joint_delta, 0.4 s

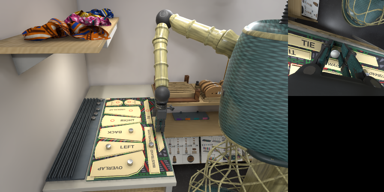R joints 109 26 35 131 -110 -45 88, 480 -104 813, 0 0 -100, -31 95 0, 26. Torso joints 719. Base. Camera 374 756 1490, 21 -86 -47, -97 -24 1

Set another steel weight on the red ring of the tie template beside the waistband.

R498500501497501505497491 B500500500
